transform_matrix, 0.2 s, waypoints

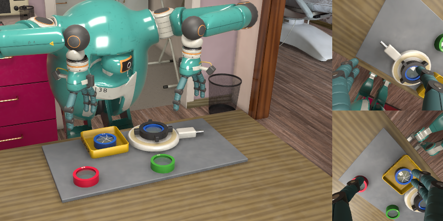R 462 -202 137, -1 0 -100, -74 67 0, 102, tips 0 -60 146, 12 59 147, -12 59 147. L 463 152 136, 0 -1 -100, 51 -86 1, 123, tips 0 71 145, 12 -70 146, -12 -70 146. Base. Camera 1617 -475 719, -82 39 -43, 41 91 3
right matrix: -0.674 -0.739 -0.007 0.462 -0.739 0.674 0.000 -0.202 0.005 0.005 -1.000 0.137; gripper: 0.102; thumb: 0.000 -0.060 0.146; index: 0.012 0.059 0.147; middle: -0.012 0.059 0.147
left matrix: 0.863 0.505 -0.002 0.463 0.505 -0.863 -0.009 0.152 -0.006 0.007 -1.000 0.136; gripper: 0.123; thumb: 0.000 0.071 0.145; index: 0.012 -0.070 0.146; middle: -0.012 -0.070 0.146
base: 0.000 0.000 0.000

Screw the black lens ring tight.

right matrix: -0.674 -0.739 -0.007 0.463 -0.739 0.674 -0.001 -0.202 0.005 0.004 -1.000 0.137; gripper: 0.103
left matrix: 0.863 0.506 -0.004 0.464 0.506 -0.863 -0.005 0.162 -0.006 0.002 -1.000 0.138; index: 0.012 -0.069 0.146
